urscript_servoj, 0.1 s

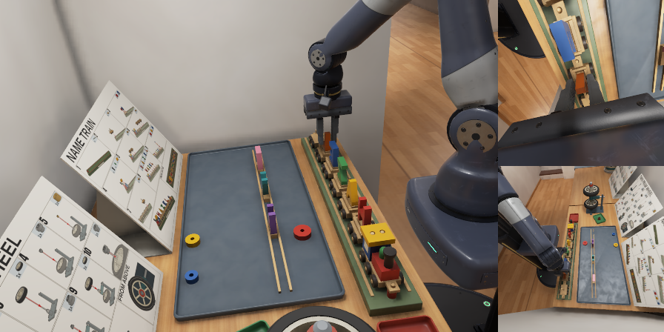R joints 48 26 107 0 46 43, 301 -265 88, 0 -1 -100, 100 0 0, 23. Torso joints 448. Base. Camera 518 661 601, -1 -85 -52, -99 7 -10
servoj([0.8297, 0.4507, 1.8742, -0.0081, 0.8061, 0.7451])
rq_move(201)
set_torso([0.448])
set_base([0.000, 0.000, 0.0000])

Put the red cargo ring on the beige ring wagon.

servoj([0.8295, 0.4070, 1.8605, -0.0077, 0.8630, 0.7447])
set_base([0.000, 0.000, -0.0003])
